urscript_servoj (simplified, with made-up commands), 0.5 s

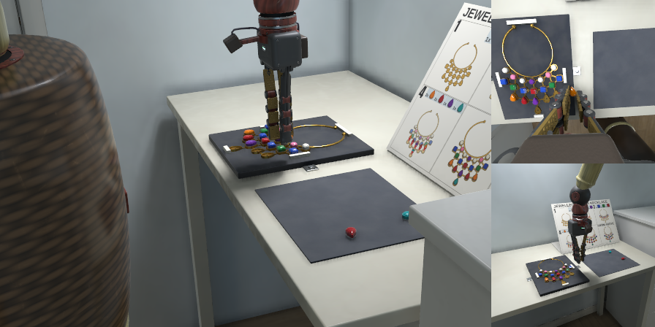R joints -25 38 37 80 -2 25 37, 561 247 859, 1 -1 -100, -18 -98 1, 14. Torso joints 373. Camera 57 -674 1246, 39 83 -39, 90 -44 -6
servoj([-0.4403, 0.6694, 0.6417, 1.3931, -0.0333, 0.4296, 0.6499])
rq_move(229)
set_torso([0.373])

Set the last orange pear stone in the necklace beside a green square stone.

servoj([-0.5232, 0.6871, 0.6304, 1.3687, 0.0013, 0.4451, 0.9331])
rq_move(255)
